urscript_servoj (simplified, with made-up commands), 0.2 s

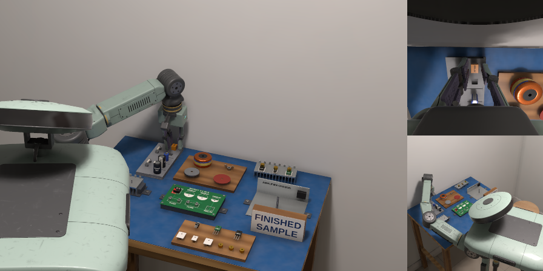R joints -2 105 80 64 87 97 140, 795 -335 37, 17 -7 -98, -39 -92 0, 27. Torso joints 456. Base. Camera -1176 -224 1157, 87 -9 -48, -8 -100 4
servoj([-0.0412, 1.8403, 1.3966, 1.1188, 1.5228, 1.6964, 2.4387])
rq_move(198)
set_torso([0.456])
set_base([0.000, 0.000, 0.0000])

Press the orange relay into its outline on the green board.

rq_move(255)
